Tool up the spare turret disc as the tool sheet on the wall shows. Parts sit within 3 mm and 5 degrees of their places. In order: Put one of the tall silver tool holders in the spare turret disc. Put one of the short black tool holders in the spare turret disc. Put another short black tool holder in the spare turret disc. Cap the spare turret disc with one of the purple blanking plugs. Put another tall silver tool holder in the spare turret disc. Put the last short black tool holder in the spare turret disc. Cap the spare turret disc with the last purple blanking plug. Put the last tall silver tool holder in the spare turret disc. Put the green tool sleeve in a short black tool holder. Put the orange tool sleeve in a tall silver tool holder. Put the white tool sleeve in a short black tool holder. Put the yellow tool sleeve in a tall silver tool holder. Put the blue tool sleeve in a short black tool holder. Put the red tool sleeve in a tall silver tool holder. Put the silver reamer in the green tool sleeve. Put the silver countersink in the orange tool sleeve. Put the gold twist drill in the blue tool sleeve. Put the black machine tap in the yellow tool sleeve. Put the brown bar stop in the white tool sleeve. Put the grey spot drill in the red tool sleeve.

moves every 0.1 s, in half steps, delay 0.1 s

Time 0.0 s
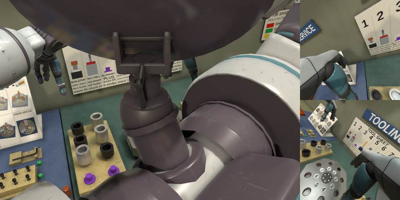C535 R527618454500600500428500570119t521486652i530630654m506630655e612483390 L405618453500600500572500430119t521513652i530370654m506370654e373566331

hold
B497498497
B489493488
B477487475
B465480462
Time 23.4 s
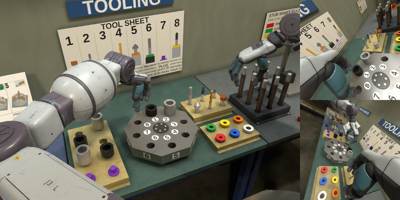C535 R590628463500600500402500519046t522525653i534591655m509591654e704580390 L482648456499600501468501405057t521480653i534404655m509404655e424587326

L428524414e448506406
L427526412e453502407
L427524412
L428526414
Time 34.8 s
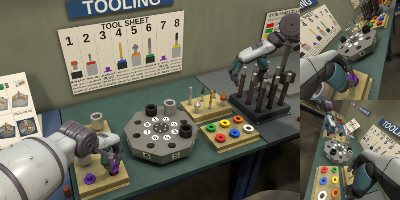C535 R590628463500600500402500519046t522525653i534591655m509591654e704580390 L462666399499600500468500405011t522456653i533425655m508425654e407589274

L540430532e502480540
L566448552e510492573
L582470568e517506594
L586484573e524510600
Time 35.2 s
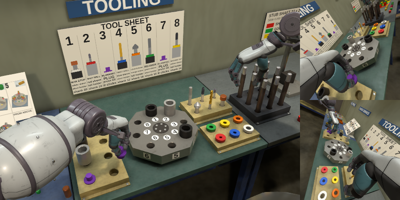C535 R591628463500600500402500519046t522525653i534591655m509591654e704580390 L473654409499600500468500405011t522456653i533425655m508425654e408586286

L588492570e528510600
L588490570
L588490570
L588490570
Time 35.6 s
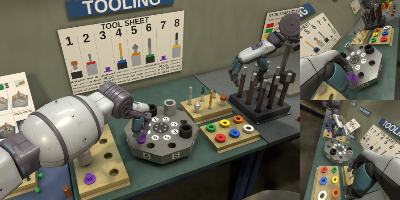C535 R590628463500600500402500519046t522525653i534591655m509591654e704580390 L491652424499600500468499405011t522456653i533425655m508425654e415589307

L588490570e548504595
L588492570e552500594
L588490570e558502594
L587492568e560506589
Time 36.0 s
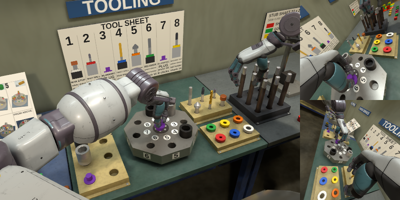C535 R591628463500600500402500519046t522525653i534591655m509591654e704580390 L509651438499600499468499405011t522456653i533425655m508425654e426590327

L588492570e565504585
L585498569e568504580
L579518563e566512569
L564538551e559524555
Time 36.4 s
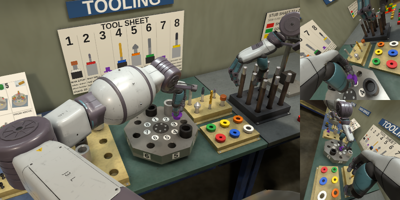C535 R591628463500600500402500519046t522525653i534591655m509591654e704580390 L526651453499600499468499405011t522456653i533425655m508425654e440591344

L539544530e536526529
L513536512
L499522503
hold
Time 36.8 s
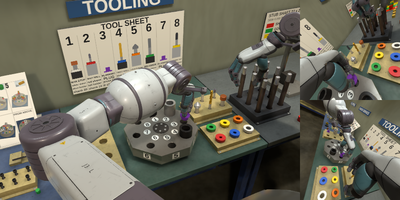C535 R590628463500600500402500519046t522525653i534591655m509591654e704580390 L531658457499600500468499405011t522456653i533425655m508425654e445595349

hold
hold
L496508501500500494500t502480493i498512496
L491516503498500490500
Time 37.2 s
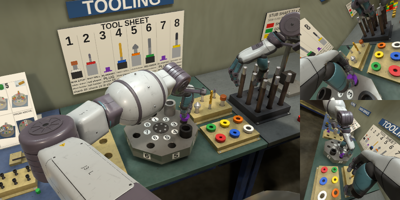C535 R591628463500600500402500519046t522525653i534591655m509591654e704580390 L531659457501600500468500405011t522456653i533425655m508425654e445596348

L491524503497500491500
L498526501
L502524499
L502522499
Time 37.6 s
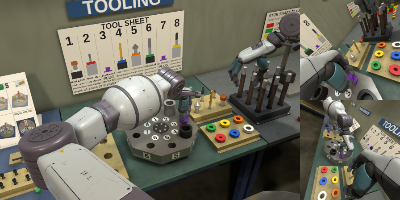C535 R590628463500600500402500519046t522525653i534591655m509591654e704580390 L530663458505600499468501405011t521456653i533425655m508425654e445599347

L499530498
L501538497
L500530500e505508502
L499538498t503479492i498510496
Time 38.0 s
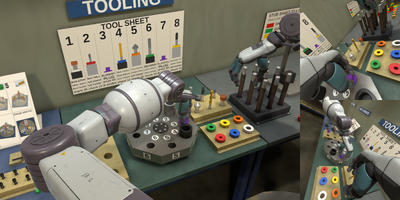C535 R590628463500600500402500519046t522525653i534591655m509591654e704580390 L530665458505600500468501405010t521456653i533425654m508426654e445601347

L499544498
L499550498
L500546500
hold
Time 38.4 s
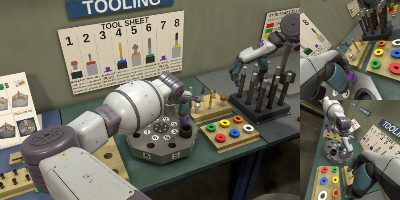C535 R591628462500600500402500519046t522525653i534591655m509591654e704580390 L530666458505600501468502405010t521457652i533426653m508426653e445601347

hold
hold
L497530499
L499516498
L500504500
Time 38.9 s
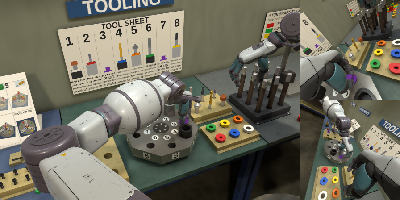C535 R591628463500600500402500519046t522525653i534591655m509591654e704581390 L530666458505600500468501405010t521457652i533426653m508426653e445601347

L500496500
L500494500
L500492500
hold
hold
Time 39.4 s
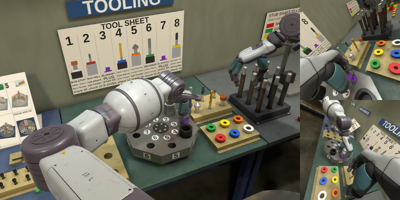C535 R590628464500600500402500519046t522525653i534591655m509591654e704580390 L530666458505600499468500405011t521456652i534425654m508426654e445600347

L500494500t501489497i499505499m500505498
L500496500t500499500i500501500m500501500
Lt500501500i500499500m500499500
Lm500499500
Lt500500499i500499499m500499499
Lt500500499m500499500
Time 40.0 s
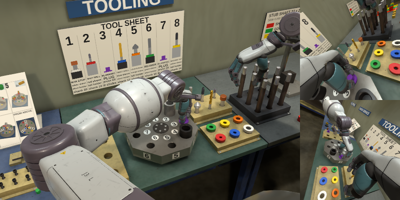C535 R591628463500600500402500519046t522525653i534591655m509591654e704580390 L530665458505600499468500405015t521459652i534423654m508424654e445600347

Lt500502500i500498500m500497500
L499498498t500502500
L499480498t500506500i500494500m500494500e496484501
L497458499t500510500i500491500m501492500e492472503
L489430493t500512501i500489501m501490501e483460495
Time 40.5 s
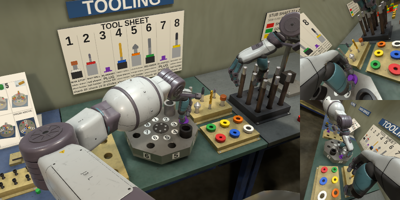C535 R590628463500600500402500519046t522525653i534591655m509591654e704580390 L530661458505600499468501405028t521465652i534417654m508417654e444597347

L474418486t500513501i500488501m501489501e474458486
L444420476501500502500t500511500i500490500m500490500e455458465
L420442463t501507500i500495500e445468450
L403468457e437478434
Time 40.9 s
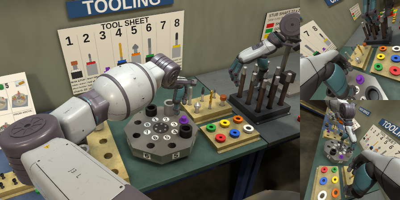C535 R591628463500600500402500519046t522525653i534591655m509591654e704580390 L520646453504600500468501405054t521479653i534404655m509405654e436589340

L396486455e439488427
L395504453498500501500e442496423
L395508453e448498423
L397512453499500503500e452498422
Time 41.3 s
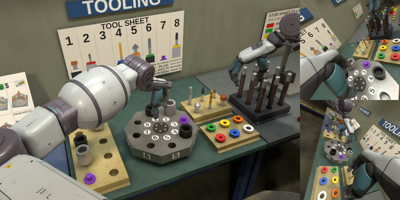C535 R590628463500600500402500519046t522525653i534591655m509591654e704581390 L499645443503600500468501405056t522480653i534404655m509404654e424588325

L395510453e456498422
L395510453e458496422
L395510453501500502500e463494422
L396510455e467494423
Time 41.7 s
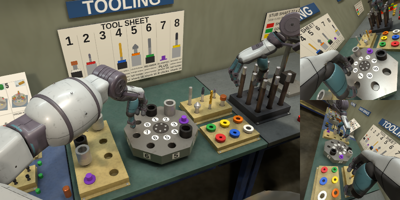C535 R590628463500600500402500519046t522525653i534591655m509591654e704581390 L478647433502600500468501405056t522480653i534404655m509404654e415587308

L398510454e472496425
L397512453498500501500e476496428
L395510453499500503500e477496427
L395510453e481494430
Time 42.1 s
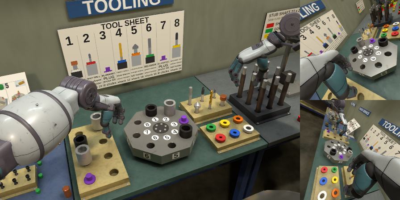C535 R591628463500600500402500519046t522525653i534591655m509591654e704580390 L456649423501600500467501405056t522480653i534404655m509404654e410586292

L396510455e484494433
L401516458e487494443
L413524460
L444528474
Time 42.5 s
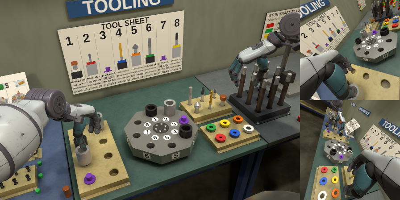C535 R591628463500600500402500519046t522525653i534591655m509591654e704581390 L436652414500600500468500405056t522480653i534404655m509404654e407586279

L475528490501500502500
L496520500
hold
hold
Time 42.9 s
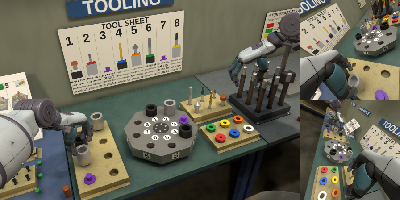C535 R591628463500600500402500519046t522525653i534591655m509591654e704580390 L433656413500600501467501405056t522480653i534404655m509404654e407587278

hold
L501520497
L502540495498498501500t500498500i500502500m500501500
L500546496t500494500i500505500m500505500
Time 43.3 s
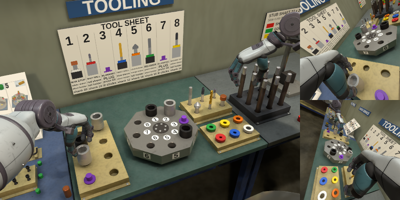C535 R591628463500600500402500519046t522525653i534591655m509591654e704581390 L433660412500600500468500405055t522480653i534404655m509404654e407588278

L500536500i500505500
L500524500t500496500i500506500m500505500
L500516500t500497500i499500500m500505500
Lt500501500i499501500m501500500
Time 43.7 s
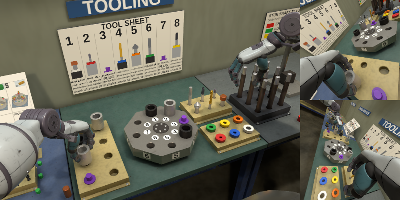C535 R591628463500600500402500519046t522525653i534591655m509591654e704580390 L433665412499600500468500405046t522475653i534408655m509409655e408590278

Lt500489499i499507499m500504499
Lt501477495i499514497m500510497
Lt503469491i499518496m499515495
hold
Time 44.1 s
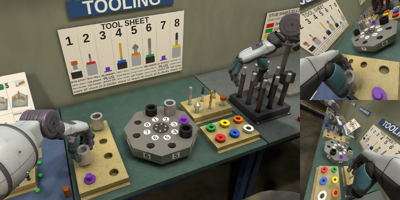C535 R591628463500600500402500519046t522525653i534591655m509591654e704580390 L433666412499600500468500405042t521472653i534409655m509410654e408590278

Lt503469491i498519496m499516495
L502500499m500516495
hold
hold
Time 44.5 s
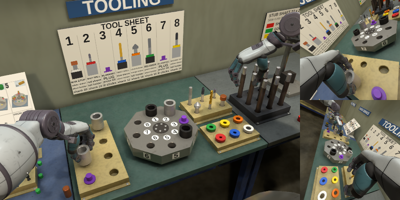C535 R590628463500600500402500519046t522525653i534591655m509591654e704580390 L433666412499600500468500405041t521472653i535411655m508411654e408590278

L500494500
L500486500
L500470500
L503450501e497478497
L509426501e496472495
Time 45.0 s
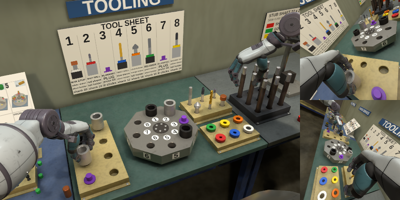C535 R590628464500600500402500519046t522525653i534591655m509591654e704580390 L433663412499600500468499405041t521472653i535411655m508411654e407589278

L520406503500498500500e496468501
L549408505500496500500e498476505
L578422510500494500500e501478519
L602452511500492500500e504486533
